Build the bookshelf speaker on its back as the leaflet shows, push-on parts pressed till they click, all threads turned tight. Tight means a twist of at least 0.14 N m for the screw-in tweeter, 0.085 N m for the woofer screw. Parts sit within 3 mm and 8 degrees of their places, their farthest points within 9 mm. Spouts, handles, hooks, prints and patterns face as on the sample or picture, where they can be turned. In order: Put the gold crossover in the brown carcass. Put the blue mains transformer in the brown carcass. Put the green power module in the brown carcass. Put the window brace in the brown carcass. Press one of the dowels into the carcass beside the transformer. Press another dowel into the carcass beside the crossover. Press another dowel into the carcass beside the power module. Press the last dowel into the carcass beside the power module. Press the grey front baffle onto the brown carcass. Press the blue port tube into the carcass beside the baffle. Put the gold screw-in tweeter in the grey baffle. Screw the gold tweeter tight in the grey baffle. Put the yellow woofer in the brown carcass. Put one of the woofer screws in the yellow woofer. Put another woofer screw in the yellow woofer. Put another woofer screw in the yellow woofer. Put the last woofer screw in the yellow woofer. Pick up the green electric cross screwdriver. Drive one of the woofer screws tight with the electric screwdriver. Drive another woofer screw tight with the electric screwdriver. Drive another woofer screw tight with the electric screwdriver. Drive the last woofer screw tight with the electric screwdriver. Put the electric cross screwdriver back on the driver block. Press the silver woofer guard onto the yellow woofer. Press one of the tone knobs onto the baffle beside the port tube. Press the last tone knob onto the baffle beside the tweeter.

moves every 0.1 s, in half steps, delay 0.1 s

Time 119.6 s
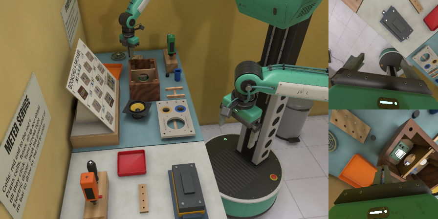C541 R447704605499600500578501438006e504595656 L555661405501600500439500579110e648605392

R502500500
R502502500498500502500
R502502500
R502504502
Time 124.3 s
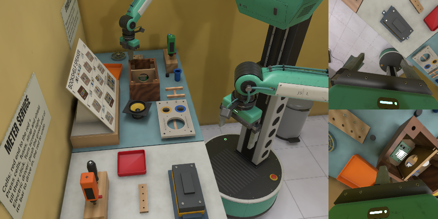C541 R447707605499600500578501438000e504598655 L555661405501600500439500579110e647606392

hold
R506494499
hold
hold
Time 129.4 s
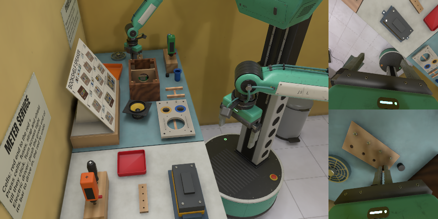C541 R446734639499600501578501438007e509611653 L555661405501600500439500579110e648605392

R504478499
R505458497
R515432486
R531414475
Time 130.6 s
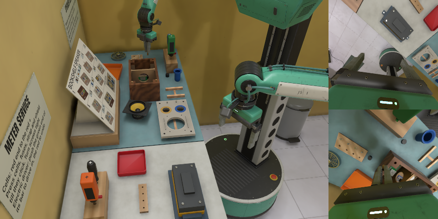C541 R472701614498600501579502438006e505573662 L555661405501600500439500579110e647605392

R524516478
R510526492
R504518499
hold
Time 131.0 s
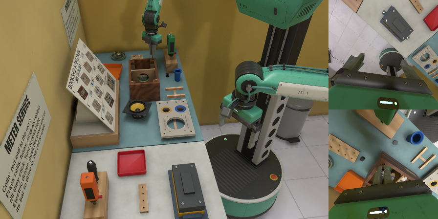C541 R478703608499600500579501438006e506577662 L555661405501600500439500579110e647605392

R502498500
hold
hold
R502500500
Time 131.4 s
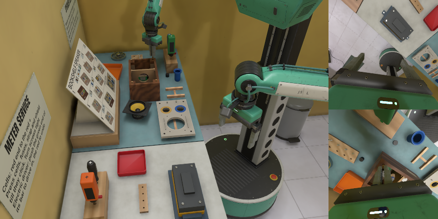C541 R478704608499600500579501438006e506578662 L555661405501600500439500579110e647605392

R502502502
R502504502
R502506500
R502508500
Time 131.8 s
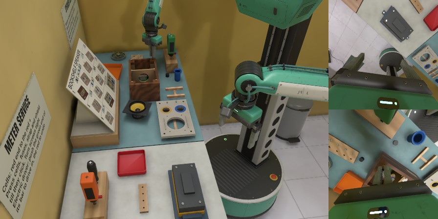C541 R478705608499600500579501438006e506579662 L555661405501600500439500579110e648605392

R502506502
hold
R504500501
hold
hold
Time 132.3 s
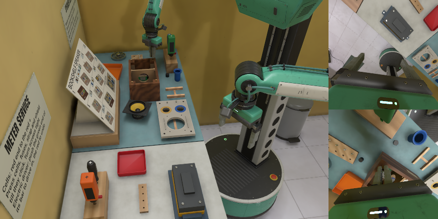C541 R478706608499600500579501438006e506581662 L555661405501600500439500579110e648605392

R502508502
R502516500
R502524502
R502528502
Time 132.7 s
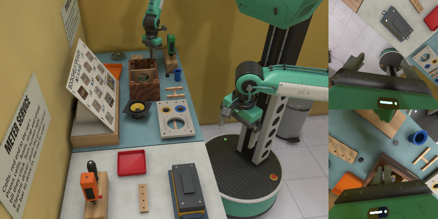C541 R478708608499600501579501438006e506582662 L556661405501600500439500579110e647605392

R503530503498500500500
R503536505
hold
hold
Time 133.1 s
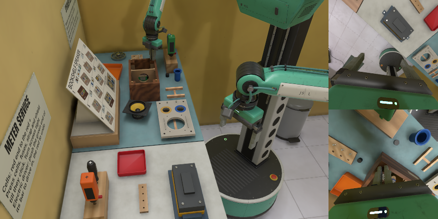C541 R478710608498600500579501438007e507585662 L556661405501600500439500579110e647605393

hold
hold
R503512503500500500500
R502502500500500500510
R502498500
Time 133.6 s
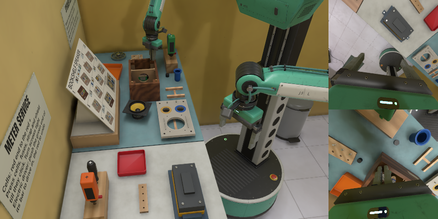C541 R478710608498600500579501438007e507585662 L556661405501600500439500579110e647605392

hold
hold
R504496499
R504484499
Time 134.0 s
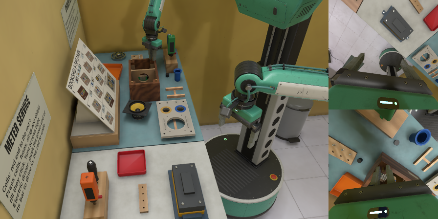C541 R478710608498600500579501438016e507585662 L555661405501600500439500579110e647605392

R502472500
R500478500
hold
hold
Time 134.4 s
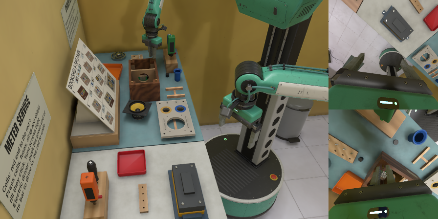C541 R478706608498600500579501438016e506581662 L555661405501600500439500579110e648605392

R502498502500500500483
hold
hold
hold
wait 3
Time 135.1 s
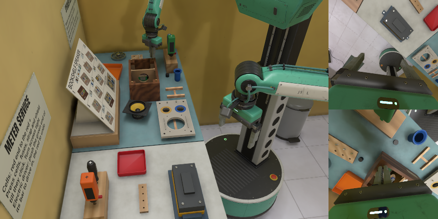C541 R478706608498600500579501438000e506581662 L555661405501600500439500579110e647605392

R504502501
R504506501502500498500
R503516503
R505526503500500500500
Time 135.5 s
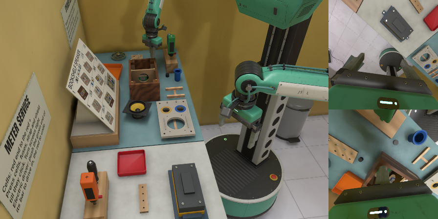C541 R478706608499600500579501438000e506581662 L555661405501600500439500579110e647605392

R505536505
R506542507
R503538505
R503534505
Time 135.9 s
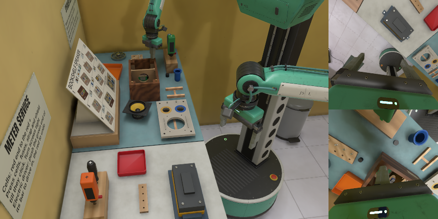C541 R478707608498600500579502438000e507583662 L556661405501600500439500579110e647605393

R503518503
R502502502
R502496502
R502492502500500500516
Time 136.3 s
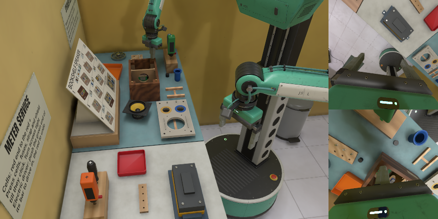C541 R478707608499600500579501438000e506582662 L555662405501600500439500579110e647606392

hold
hold
hold
R502500500
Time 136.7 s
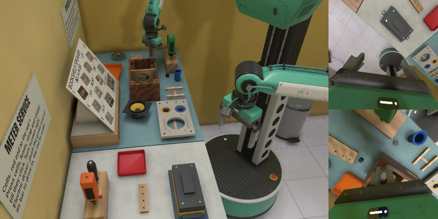C541 R478707608499600501579501438016e506581662 L555661405501600500439500579110e648605392

R502508500
R502514500
R502512500
R502506502
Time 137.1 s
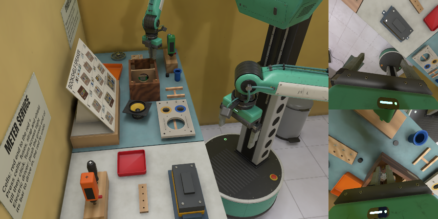C541 R478708608499600500579501438016e507583662 L555661405501600500439500579110e647605392

hold
hold
R502498500498500500484
hold
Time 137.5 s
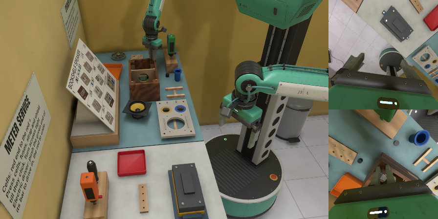C541 R478709608499600501579501438016e507584662 L555661405501600500439500579110e647605392

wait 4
R502496500
R502494500
hold
hold
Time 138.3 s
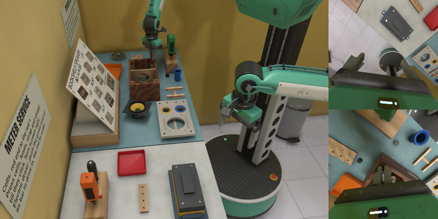C541 R478709608499600500579500438006e507584662 L555661405501600500439500579110e647605392

R504498499
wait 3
R504498499500500500513
hold
hold
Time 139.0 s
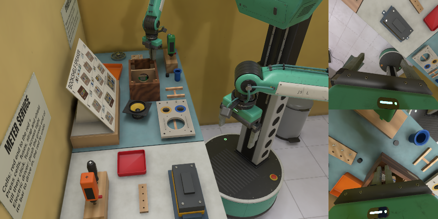C541 R478709608499600500579501438019e507584662 L555661405501600500439500579110e647605392

hold
R502496502
R502482500500496500500
R502466498500492500540
R508462482500484500540
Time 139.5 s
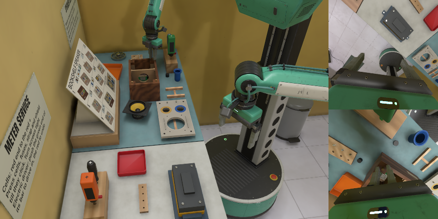C541 R478708608499600500579500439019e507583662 L555661405501600500439500579110e648605392

R518468459500474500540
R526482433500460502525
R535496408500450500500
R540502395500444500500
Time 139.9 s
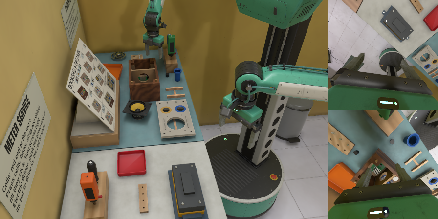C541 R481702599499600500590501457072e506582662 L555661405501600500439500579110e647605392

R540502393500442500500
R542504392500442500500
R542504392500442500500
R542502392500442500500
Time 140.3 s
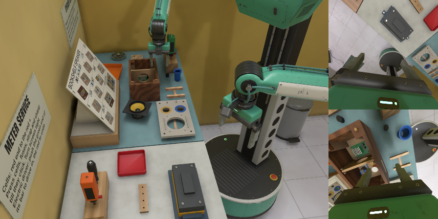C541 R490703576499600500600501499072e507603656 L555661405501600500439500579110e647605392

R540502393500442500500
R540504393500442500500
R542504392500444502500
R542504392500444502500
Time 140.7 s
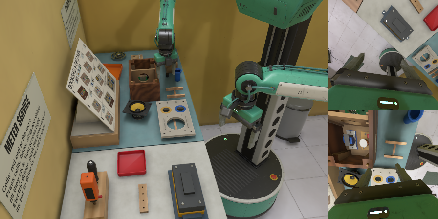C541 R499704552500600500590500543072e506623641 L555661405501600500439500579110e647605392

R540504395500442500500
R541510397500442500500
R539522399498442500500
R532538415498448500500
